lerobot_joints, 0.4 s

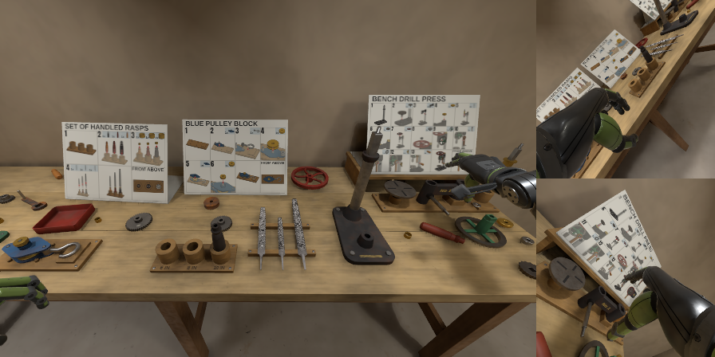R joints 42 68 -27 81 41 -39 11, 608 -579 185, 47 -36 -81, 87 0 50, 96, tips 15 -12 123, 24 104 125, 6 106 125, -10 40 67, -21 39 60. L joints -37 43 70 126 100 -83 -32, 272 423 141, 23 -12 -97, -84 48 -26, 47, tips 15 -16 124, 23 -78 125, 7 -78 125, -10 -40 66, -21 -39 60. Torso joints 356. Base. Camera 108 -2 542, 82 -1 -57, -2 -100 0
{"right_j1.pos": 42.1, "right_j2.pos": 68.3, "right_j3.pos": -27.1, "right_j4.pos": 81.2, "right_j5.pos": 41.3, "right_j6.pos": -38.8, "right_j7.pos": 11.5, "right_grip.pos": 100, "right_thumb_x.pos": 15.0, "right_thumb_y.pos": -12.2, "right_thumb_z.pos": 123.0, "right_index_x.pos": 23.8, "right_index_y.pos": 103.9, "right_index_z.pos": 124.9, "right_middle_x.pos": 6.2, "right_middle_y.pos": 106.0, "right_middle_z.pos": 124.9, "right_ring_x.pos": -10.0, "right_ring_y.pos": 39.9, "right_ring_z.pos": 66.6, "right_little_x.pos": -21.2, "right_little_y.pos": 38.8, "right_little_z.pos": 59.6, "left_j1.pos": -37.0, "left_j2.pos": 43.3, "left_j3.pos": 69.8, "left_j4.pos": 126.4, "left_j5.pos": 99.9, "left_j6.pos": -82.9, "left_j7.pos": -31.8, "left_grip.pos": 49, "left_thumb_x.pos": 15.0, "left_thumb_y.pos": -15.7, "left_thumb_z.pos": 124.3, "left_index_x.pos": 23.4, "left_index_y.pos": -77.8, "left_index_z.pos": 125.0, "left_middle_x.pos": 6.6, "left_middle_y.pos": -78.0, "left_middle_z.pos": 125.4, "left_ring_x.pos": -9.8, "left_ring_y.pos": -40.0, "left_ring_z.pos": 65.8, "left_little_x.pos": -21.4, "left_little_y.pos": -38.7, "left_little_z.pos": 59.9, "t1.pos": 355.6, "forward.pos": 0.0, "left.pos": 0.0, "turn_left.pos": 0.0}

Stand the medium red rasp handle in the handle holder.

{"right_j1.pos": 50.6, "right_j2.pos": 65.9, "right_j3.pos": -30.3, "right_j4.pos": 75.4, "right_j5.pos": 43.9, "right_j6.pos": -58.7, "right_j7.pos": 20.2, "right_grip.pos": 100, "right_thumb_x.pos": 15.1, "right_thumb_y.pos": -11.8, "right_thumb_z.pos": 123.0, "right_index_x.pos": 23.6, "right_index_y.pos": 105.6, "right_index_z.pos": 124.3, "right_middle_x.pos": 6.1, "right_middle_y.pos": 105.1, "right_middle_z.pos": 125.3, "right_ring_x.pos": -10.1, "right_ring_y.pos": 39.5, "right_ring_z.pos": 67.1, "right_little_x.pos": -21.5, "right_little_y.pos": 38.5, "right_little_z.pos": 60.2, "left_j1.pos": -37.0, "left_j2.pos": 43.4, "left_j3.pos": 69.9, "left_j4.pos": 126.4, "left_j5.pos": 100.0, "left_j6.pos": -83.0, "left_j7.pos": -31.7, "left_grip.pos": 49, "left_thumb_x.pos": 15.1, "left_thumb_y.pos": -15.5, "left_thumb_z.pos": 124.3, "left_index_x.pos": 23.4, "left_index_y.pos": -77.9, "left_index_z.pos": 125.0, "left_middle_x.pos": 6.5, "left_middle_y.pos": -78.0, "left_middle_z.pos": 125.3, "left_ring_x.pos": -9.8, "left_ring_y.pos": -40.2, "left_ring_z.pos": 65.3, "left_little_x.pos": -21.0, "left_little_y.pos": -39.2, "left_little_z.pos": 59.5, "t1.pos": 355.0, "forward.pos": 0.0, "left.pos": 0.1, "turn_left.pos": 0.0}
